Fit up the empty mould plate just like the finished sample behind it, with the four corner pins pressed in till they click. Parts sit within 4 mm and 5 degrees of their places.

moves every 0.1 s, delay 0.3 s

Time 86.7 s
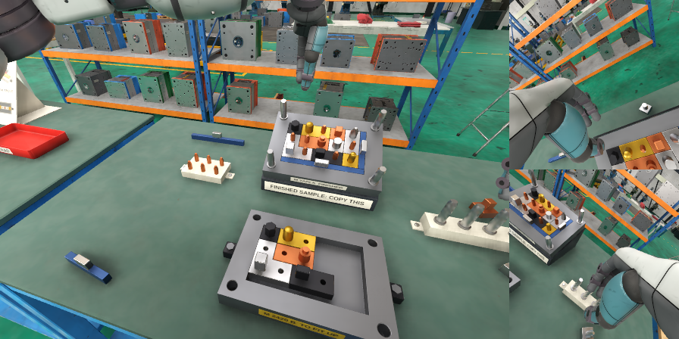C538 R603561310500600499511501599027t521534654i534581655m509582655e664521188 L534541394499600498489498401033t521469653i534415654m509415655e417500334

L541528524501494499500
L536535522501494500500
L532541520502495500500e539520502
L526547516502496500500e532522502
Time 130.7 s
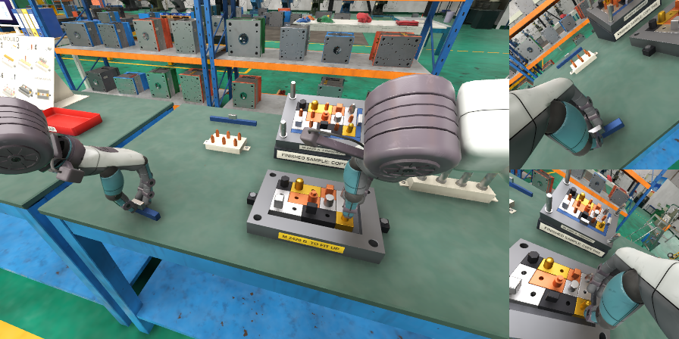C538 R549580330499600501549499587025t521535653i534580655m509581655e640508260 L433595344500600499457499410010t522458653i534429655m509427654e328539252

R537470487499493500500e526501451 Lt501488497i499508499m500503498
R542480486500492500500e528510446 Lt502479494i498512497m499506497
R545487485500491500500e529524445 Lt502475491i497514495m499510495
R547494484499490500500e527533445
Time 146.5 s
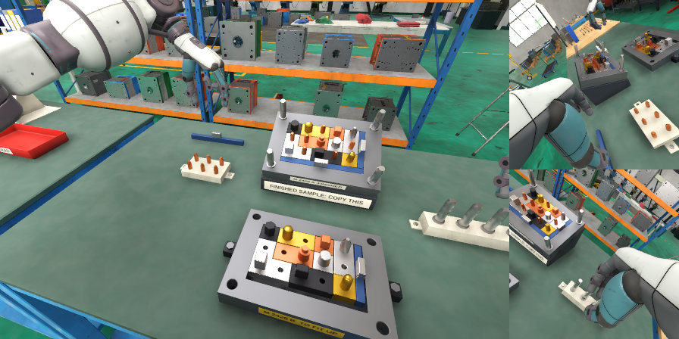C538 R603561311500600500511500599023t521537653i533579655m509580655e665525190 L468563417501600498403501526045t522485653i522394655m508445593e394528331

L500537506t500494499i501508499m500500498e502517500
L500526502t500501500i500502500m501500500e499512499
L500515501t500497500i500504500m500500501
L500506500t500495500i500505500m500501500
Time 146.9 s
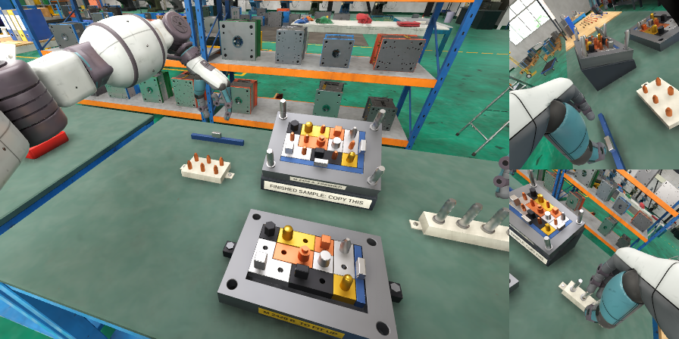C538 R603561311500600500511500599023t521537653i533579655m509580655e665525190 L470581426500600498403500526030t522476653i522406655m508446593e404535336

Lt500501500i499500500m500500501
Lt500499500i500501500
Lt500502500i500499500
hold
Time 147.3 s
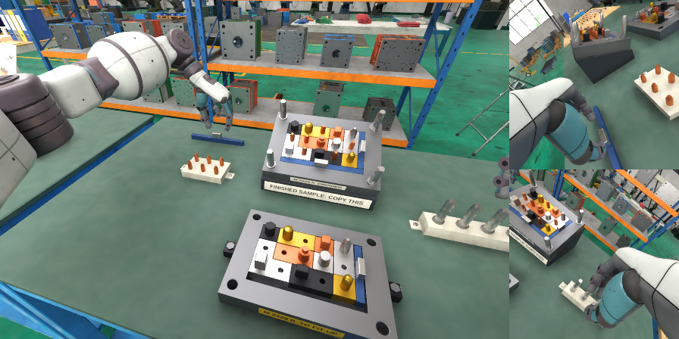C538 R604562312500600500511500599023t521537653i533579655m509580655e665525190 L470589427500600499403500525025t522474653i522410654m509446593e404539336

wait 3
L498505499
L497509499
L497513499500500501500
L499513500t500499500
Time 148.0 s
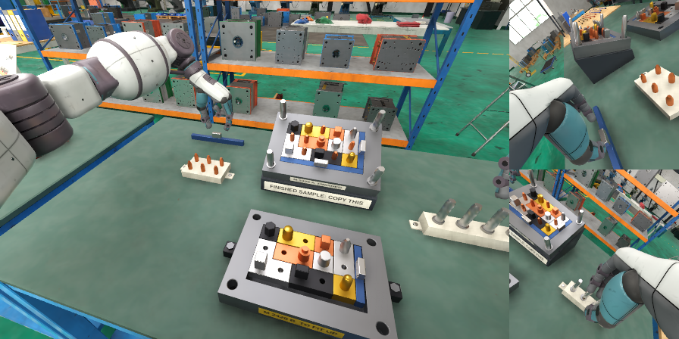C538 R604562312500600500511500599023t521537653i533579655m509580655e665525190 L470589427500600499403500525025t521474653i522410654m509446593e404539336

L500511500t500495500i500504500
L500508500
hold
Lt500497500i501504500
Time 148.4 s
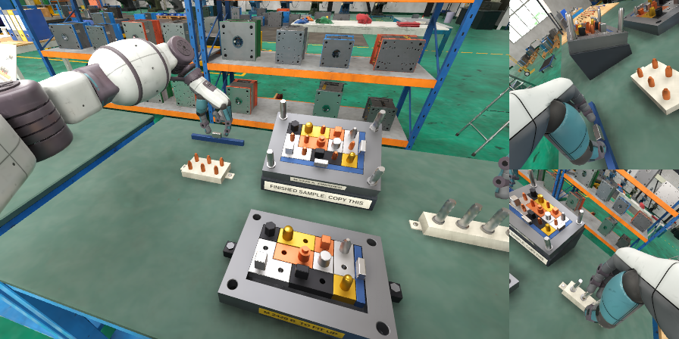C538 R604562312500600500511500599023t521537653i533579655m509580655e665525190 L469594427499600499403499525025t521474653i522410654m509446593e403541335

L500500500t500497500
Lt500497500i501504500
Lt500501500i500503500
Li500503500
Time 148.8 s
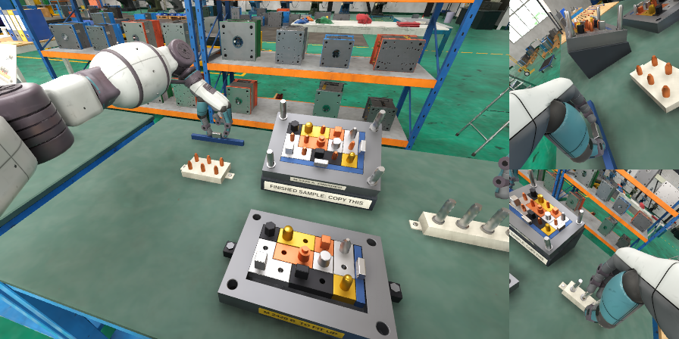C538 R604562312500600500511500599023t521537653i533579655m509580655e665525190 L469596427499600499403499525018t522469653i523415654m509446593e403542335

Li500503500
Li500499500
Lt501492499i501506499m500500498
Lt501484496i502513496m500501496
Lt502478494i503520494
Lm500500496
Lm500500496
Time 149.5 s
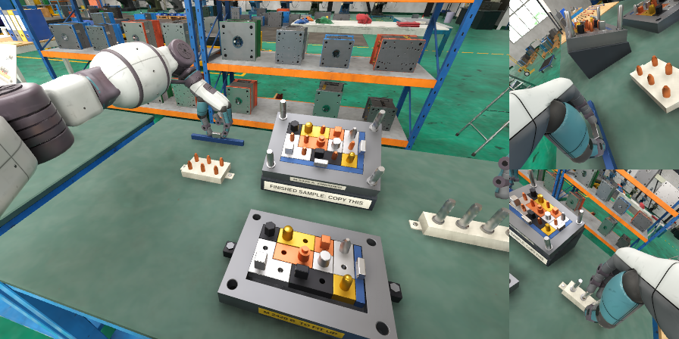C538 R604562312500600500511500599023t521537653i533579655m509580655e665525190 L469596427499600499403499525016t522469653i523419655m509446593e403542335

Lm500500496
L500500500m500500496
Lm500500496
hold
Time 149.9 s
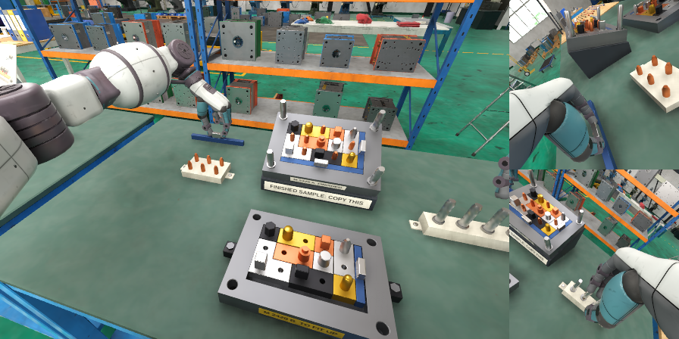C538 R604562312500600500511500599023t521537653i533579655m509580655e665525190 L469596427499600499403499525013t522467653i524420654m509446588e403542335

Lm500500496
L500499500
L500495500
L500489500m500499498
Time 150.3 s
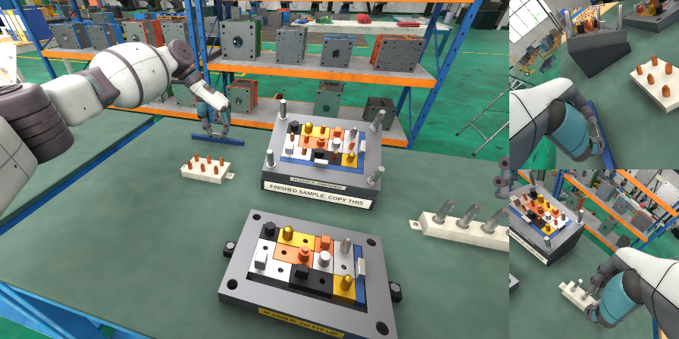C538 R604562312500600500511500599023t521537653i533579655m509580655e665525190 L469596427499600499403499525013t522466653i524420654m509446583e403542335

L500480499
L500474499e500485501
L500470499
L500469500
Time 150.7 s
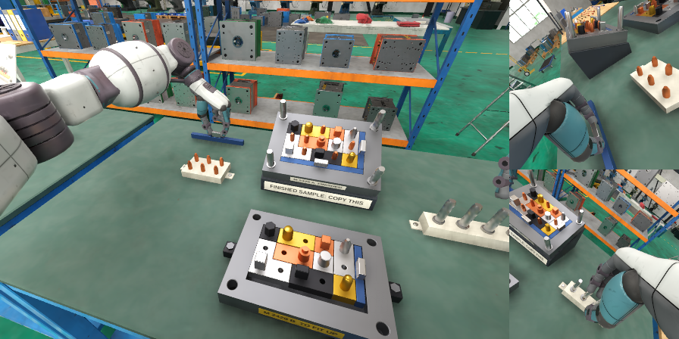C538 R604562311500600500511500599023t521537653i533579655m509580655e665525190 L469594426499600499403499525013t522466653i524420654m509446580e403541335

L500475500
L500483500
L500491500
L500496500
